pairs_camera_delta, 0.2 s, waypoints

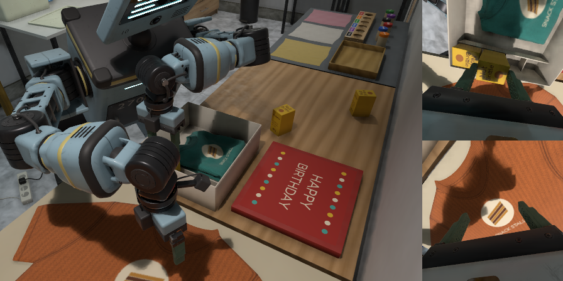R -94 198 643, 0 77 64, 58 53 -62, 100. L -123 13 835, 0 77 64, 87 31 -38, 60. Base. Camera 683, 0 -77 -64

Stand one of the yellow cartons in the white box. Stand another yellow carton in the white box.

R: position x=+0 y=+0 z=+0 rotation rx=-0.4 ry=-0.2 rz=-0.6 | L: position x=+0 y=+4 z=+3 rotation rx=-0.7 ry=-0.7 rz=-0.3 grip=-3 | base forward=+0 left=+0 turn_left=+0.1
